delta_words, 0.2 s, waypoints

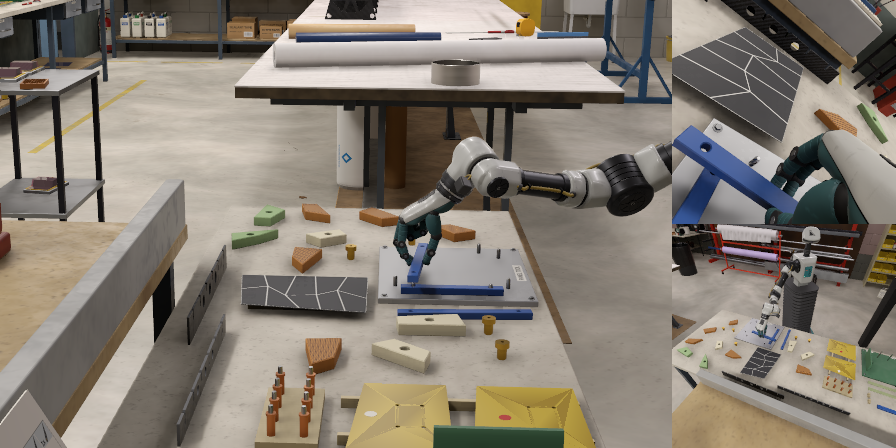R 166 633 2039, 1 100 0, -99 1 15, 15, tips 15 32 124, 23 63 125, 6 63 126, -10 42 56, -22 42 51. Base. Camera 1473, 0 27 96, 100 -1 0

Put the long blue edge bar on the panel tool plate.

R left 32 away 60 cw 1 close 15t501513496i500495499m499494498r500500500l500500500 B500500500
